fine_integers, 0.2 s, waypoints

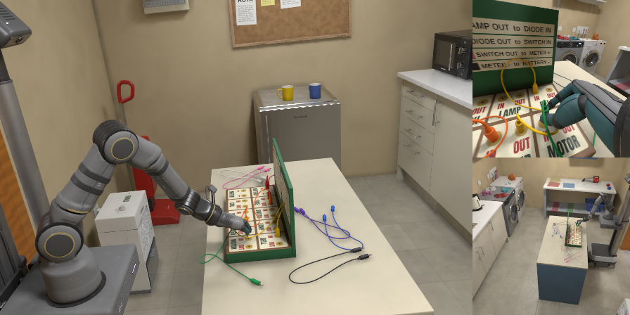R 509 241 78, 42 50 -76, 77 -64 0, 3, tips 12 26 105, 14 46 106, 5 38 53. Base. Camera 515 -844 756, -1 93 -37, 100 -2 -9
50924,24114,7813,-24431,-11386,-9036,284,1161,2648,10462,1352,4608,10567,540,3776,5276,0,0,0

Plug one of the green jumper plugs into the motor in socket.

51703,23737,9103,-24159,-11253,-9430,0,1261,3648,10262,1452,3808,10267,526,3730,5296,1,4,-1
